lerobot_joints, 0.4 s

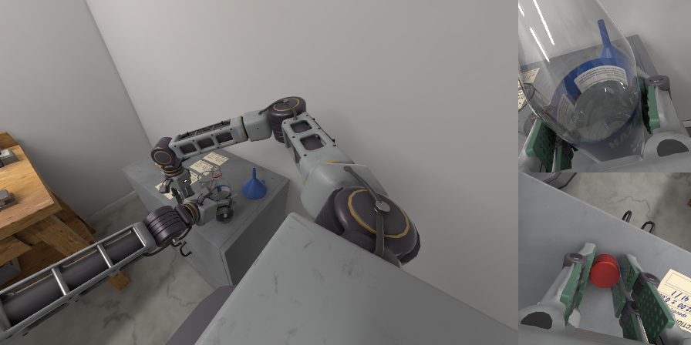R joints 97 51 -111 93 94 -74 -56, 601 -280 26, -1 1 -100, 99 13 -1, 32. L joints 79 6 -100 97 -129 17 -151, 424 -341 99, 9 -90 -42, -100 -10 -1, 63. Torso joints 373. Camera 77 -72 568, 45 -62 -64, -81 -59 0
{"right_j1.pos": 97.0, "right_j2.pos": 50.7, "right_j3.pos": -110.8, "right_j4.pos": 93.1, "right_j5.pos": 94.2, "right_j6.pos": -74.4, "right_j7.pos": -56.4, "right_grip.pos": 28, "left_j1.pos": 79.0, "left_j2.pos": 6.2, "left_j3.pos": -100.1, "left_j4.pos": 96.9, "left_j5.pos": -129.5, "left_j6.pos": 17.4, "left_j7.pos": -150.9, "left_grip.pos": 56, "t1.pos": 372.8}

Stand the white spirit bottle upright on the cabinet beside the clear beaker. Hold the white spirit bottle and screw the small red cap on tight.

{"right_j1.pos": 102.3, "right_j2.pos": 52.1, "right_j3.pos": -110.0, "right_j4.pos": 95.3, "right_j5.pos": 97.0, "right_j6.pos": -79.1, "right_j7.pos": -60.8, "right_grip.pos": 20, "left_j1.pos": 79.2, "left_j2.pos": 6.2, "left_j3.pos": -100.1, "left_j4.pos": 96.9, "left_j5.pos": -129.3, "left_j6.pos": 17.4, "left_j7.pos": -150.9, "left_grip.pos": 51, "t1.pos": 371.6}
